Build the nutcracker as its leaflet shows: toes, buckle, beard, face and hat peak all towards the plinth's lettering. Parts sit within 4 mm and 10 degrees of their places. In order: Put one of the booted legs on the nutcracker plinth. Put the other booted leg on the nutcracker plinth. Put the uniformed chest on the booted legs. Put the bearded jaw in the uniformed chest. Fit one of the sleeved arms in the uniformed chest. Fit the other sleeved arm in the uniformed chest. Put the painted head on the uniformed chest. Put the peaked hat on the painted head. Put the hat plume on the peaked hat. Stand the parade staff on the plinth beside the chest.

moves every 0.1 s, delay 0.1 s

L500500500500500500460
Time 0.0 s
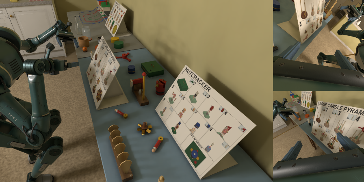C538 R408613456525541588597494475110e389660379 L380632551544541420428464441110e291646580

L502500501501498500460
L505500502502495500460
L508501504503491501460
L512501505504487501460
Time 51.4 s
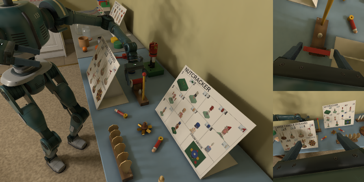C538 R404580407585541534540494409110e331627374 L499660476517587453406500465097e448595561

hold
L500499500500500500469
hold
hold
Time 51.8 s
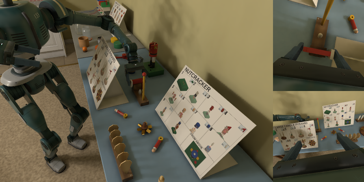C538 R404580407585541534540494409110e331627374 L500660476517587453406500465087e448595560

L500500500
hold
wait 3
L500495500
L500489500
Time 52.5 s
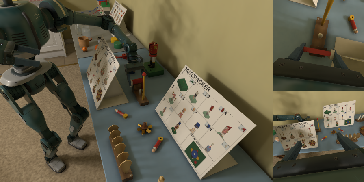C538 R404580407585541534540494409110e331627374 L500660476517587454406500465079e448595560

L502481501
L504475503
L510470508
L516467514
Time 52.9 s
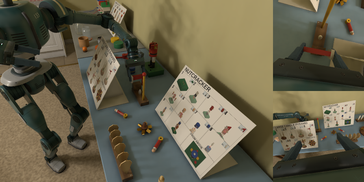C538 R404580407585541534540494409110e331627374 L501652477517587453406500465079e448592562

L525463521
L532461526500499500500
L535460529
L536458530
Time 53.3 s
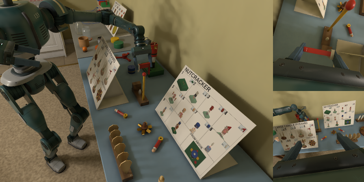C538 R404580407585541534540494409110e331627374 L512636486517587453406499465079e449587564

L537458530
L537458531
L534462535
L529467541
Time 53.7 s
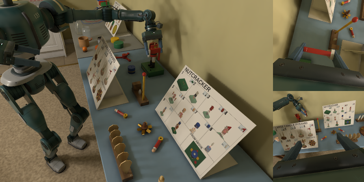C538 R404580407585541534540494409110e331627374 L527618499517586452406499465079e451581560

L518481550
L507496557
L498507561500499500500
L494512559
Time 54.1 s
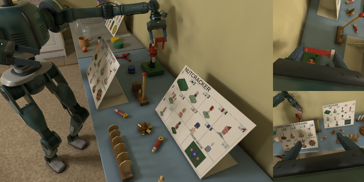C538 R404580407585541534540494409110e331627374 L533612521517586452406499465079e452577559

L494511549
L495508536
L497504520
hold
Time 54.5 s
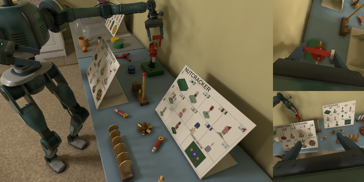C538 R404580407585541534540494409110e331627374 L531616539517586452407499464079e447578568

hold
hold
hold
L497504498
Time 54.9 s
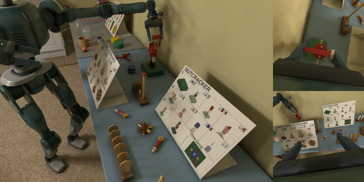C538 R404580407585541534540494409110e331627374 L531616540517586452407499464079e447578568

L493507497501501500500
L493510498
L495512498
L497513499
